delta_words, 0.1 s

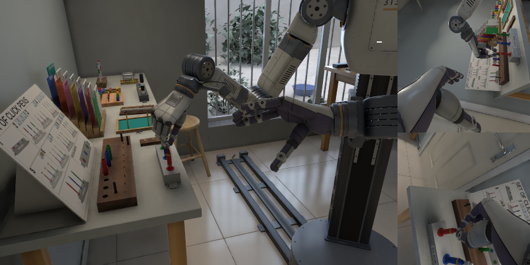R -98 337 729, -24 96 10, -54 -4 -84, 0, tips 15 36 124, 16 56 125, 6 44 68, -10 41 61, -22 40 55. L 105 245 519, -83 52 -19, 47 49 -74, 96, tips 15 12 123, 21 -106 124, 4 -106 125, -13 -107 122, -28 -104 102. Base. Camera 453, -1 39 92, 100 4 0

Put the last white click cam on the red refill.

R right 0 open 1t500498500i500502500m500500500r500500501l500500500 B500500500
